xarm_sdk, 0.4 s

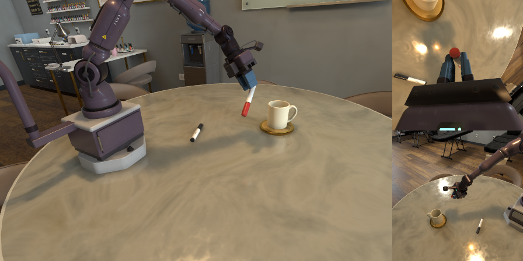R 408 304 221, 49 5 -87, 82 -36 44, 15. Camera 687 -428 462, -51 72 -47, 84 54 -8
arm.set_servo_cartesian([407.6, 303.8, 221.5, 153.1, -12.6, 72.6])
arm.set_gripper_position(138)

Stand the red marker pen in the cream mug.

arm.set_servo_cartesian([451.6, 381.0, 233.8, 160.7, -26.3, 62.3])
arm.set_gripper_position(3)
